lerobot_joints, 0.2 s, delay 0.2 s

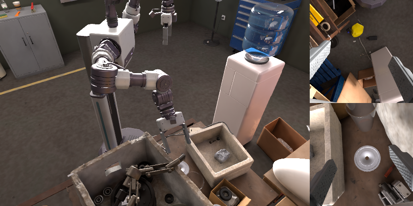R joints 128 64 -136 108 -73 -30 -2, 523 -543 133, 42 -50 -76, -76 -65 1, 93. L joints 163 -1 -122 97 -41 69 -162, 376 -36 392, 0 0 -100, 0 100 0, 104. Torso joints 806. Camera 564 -1108 868, -18 73 -66, 97 22 -2
{"right_j1.pos": 127.6, "right_j2.pos": 64.0, "right_j3.pos": -136.5, "right_j4.pos": 108.1, "right_j5.pos": -73.4, "right_j6.pos": -30.0, "right_j7.pos": -1.7, "right_grip.pos": 89, "left_j1.pos": 163.1, "left_j2.pos": -0.8, "left_j3.pos": -122.5, "left_j4.pos": 96.6, "left_j5.pos": -40.6, "left_j6.pos": 68.6, "left_j7.pos": -162.2, "left_grip.pos": 100, "t1.pos": 806.5}

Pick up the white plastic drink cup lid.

{"right_j1.pos": 118.0, "right_j2.pos": 67.0, "right_j3.pos": -129.4, "right_j4.pos": 104.7, "right_j5.pos": -70.4, "right_j6.pos": -34.0, "right_j7.pos": -6.8, "right_grip.pos": 89, "left_j1.pos": 163.1, "left_j2.pos": -1.0, "left_j3.pos": -122.5, "left_j4.pos": 96.5, "left_j5.pos": -40.6, "left_j6.pos": 68.6, "left_j7.pos": -162.2, "left_grip.pos": 100, "t1.pos": 806.3}
